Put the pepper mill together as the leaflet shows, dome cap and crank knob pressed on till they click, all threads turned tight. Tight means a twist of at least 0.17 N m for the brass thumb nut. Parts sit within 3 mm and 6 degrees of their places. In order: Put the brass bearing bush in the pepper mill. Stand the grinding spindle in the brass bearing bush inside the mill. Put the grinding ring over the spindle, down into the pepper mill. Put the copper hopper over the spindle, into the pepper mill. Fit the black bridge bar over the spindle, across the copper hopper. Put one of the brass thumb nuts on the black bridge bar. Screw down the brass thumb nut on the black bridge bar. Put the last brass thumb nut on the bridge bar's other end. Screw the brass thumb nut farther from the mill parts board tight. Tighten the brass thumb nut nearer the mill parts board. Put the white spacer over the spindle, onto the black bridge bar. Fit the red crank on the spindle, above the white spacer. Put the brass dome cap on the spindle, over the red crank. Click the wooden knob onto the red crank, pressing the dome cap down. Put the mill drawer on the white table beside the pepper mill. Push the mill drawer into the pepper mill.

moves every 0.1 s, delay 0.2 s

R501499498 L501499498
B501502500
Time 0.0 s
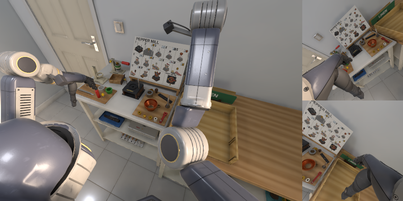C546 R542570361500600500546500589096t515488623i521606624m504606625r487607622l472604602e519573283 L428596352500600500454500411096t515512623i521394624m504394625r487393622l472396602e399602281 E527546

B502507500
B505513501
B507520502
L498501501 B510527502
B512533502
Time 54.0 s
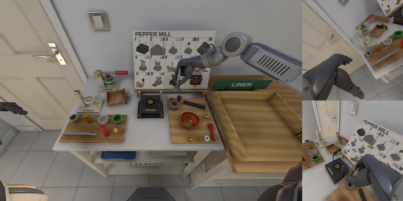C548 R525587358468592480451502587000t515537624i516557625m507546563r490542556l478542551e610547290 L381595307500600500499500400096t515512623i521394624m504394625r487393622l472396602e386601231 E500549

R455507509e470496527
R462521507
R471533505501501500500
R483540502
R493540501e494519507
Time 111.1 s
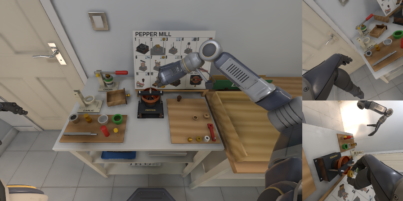C549 R514597361474584548412501452009t515530624i515563625m507545563r490542556l478542551e600573299 L381595307500600500499500400096t515512623i521394624m504394625r487393622l472396602e387601231 E500549

R500510498500496500500
R501510499
hold
R501500499
hold
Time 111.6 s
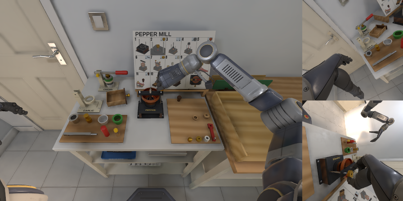C549 R513601360471584545417501445009t515530624i515563625m507545563r490542556l478542551e598576300 L381595306500600500499500400096t515512623i521394624m504394625r487393622l472396602e387601231 E500549

hold
R501500499499500501500
R501500498497500501500
R501502498497500501500e499499501
R500503499e500499500
R501504499
R501505498
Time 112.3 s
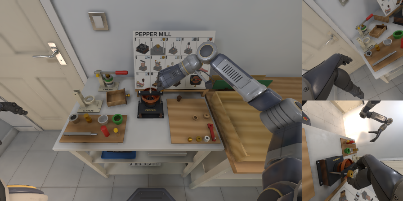C549 R513602360470585543417498445010t515530624i515563625m507545563r490542556l478542551e598576300 L381595307500600500499500400096t515512623i521394624m504394625r487393622l472396602e387601231 E500549

R501506499
R501505499
R500503499
hold
hold
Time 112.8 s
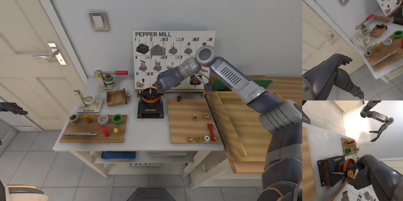C549 R513605360469585543417498445010t515530624i515563625m507545563r490542556l478542551e598578300 L381595306500600500499500400096t515512623i521394624m504394625r487393622l472396602e387601231 E500549

Rt500508498i501492498r500501500
Rt500501500i500499500r500501500
Rt500499500i500501500r500499500
Rt500498500i500503500r500499500
Rt500497500i500504500
R501500499t500496500i500505500m500500502r500500502l500499501
Rm500499506r500500504l500499503
Rt500499500m500498507r500499503l501498506
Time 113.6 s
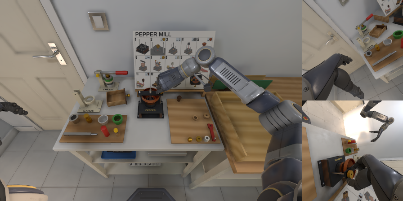C549 R513605360469585543417498445016t515525624i515568626m507545563r490542557l478542551e598578300 L381595307500600500499500400096t515512623i521394624m504394625r487393622l472396602e387601231 E500549

Rm500499507r500499506l500499504
Rm500500505
R501495499m500500502r500500504l500500502
R501486499m500500502r500500502
R500482499499500500500r500500502
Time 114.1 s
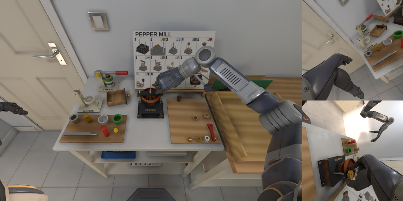C549 R513604360469585543417498445018t515524624i515570626m507543573r490540564l478540556e598577300 L381595307500600500499500400096t515512623i521394624m504394625r487393622l472396602e387601231 E500549

R500486499498500499500l501500502
R501492500495500496500
R501495501491500493500
R501496502488500491500l500499501e483476516
R501496503487500490500
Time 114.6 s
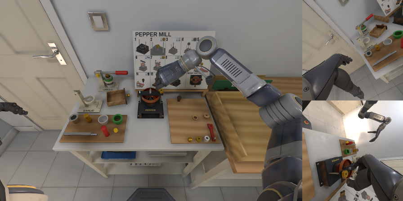C548 R513598360475590535416498445018t515524624i515570626m507543574r490540566l479540559e595571304 L381595307500600500499500400096t515512623i521394624m504394625r487393622l472396602e387601231 E500549

R501495504486500490500
R501496503486500490500
R501497503487500490500
R501498502488500490500
R501499501490501492500
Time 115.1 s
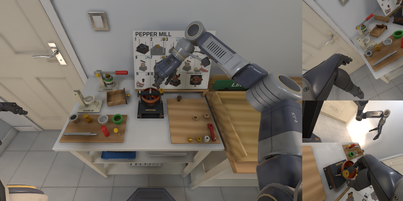C549 R514597361492599510416499445018t515524624i515570626m507543574r490540566l478539560e581560312 L381595306500600500499500400096t515512623i521394624m504394625r487393622l472396602e387601231 E500549

R501502500494501495500
R501503499498500498500
hold
R502500499500500500500
hold
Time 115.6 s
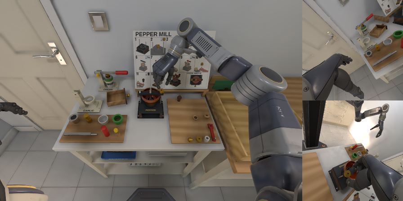C549 R515598361501600500416500446018t515524624i515570626m507543574r490540566l478539560e573558315 L381595306500600500499500400096t515512623i521394624m504394625r487393622l472396602e387601231 E500549

hold
Rt500499500i500501500m499500501
Rt500492501i501509501m499501509
Rt500480502i503521502m498510531
Rt500471499i506529499m498538546
Rt500473497i506523497m500553538
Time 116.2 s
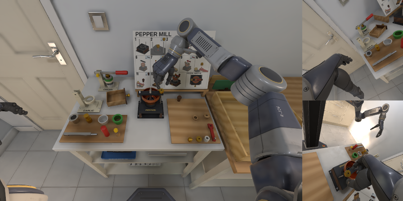C549 R515598362501600500416500446026t515519625i516577627m506543581r490540566l478539560e573558315 L381595306500600500499500400096t515512623i521394624m504394625r487393622l472396602e387601231 E500549

Ri505514497m502545518
Rm502529503
hold
Ri501500500
hold
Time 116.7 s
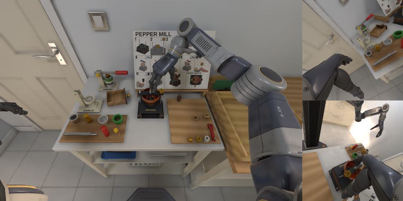C549 R515598362501600500416500446096t515488623i523606624m506603626r490540566l478539560e573558315 L381595306500600500499500400096t515512623i521394624m504394625r487393622l472396602e387601231 E500549

R500500498t500512501i500493501m500493499
R500502498t500516501i500488501m500488499
R500503498t500514501i500487501m500488500
R499503498t500512500i500489500m500487501
R499503498t500513500i500489500m500488501
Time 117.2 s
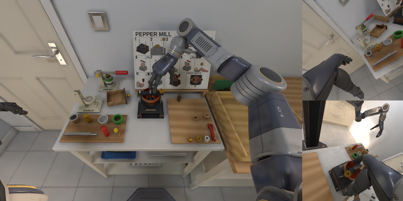C549 R514598361501600500416500446080t515501624i524596625m506597625r490540566l478539560e573559315 L381595306500600500499500400096t515512623i521394624m504394625r487393622l472396602e387601231 E500549

R499503497t500513500i500490500m500488500
R499503497t500511500i500489500m500488500
R500502498t500502500i500489500m500493500
R500503498t500502500i500495500m500495500
R500503498t500502499m500498499
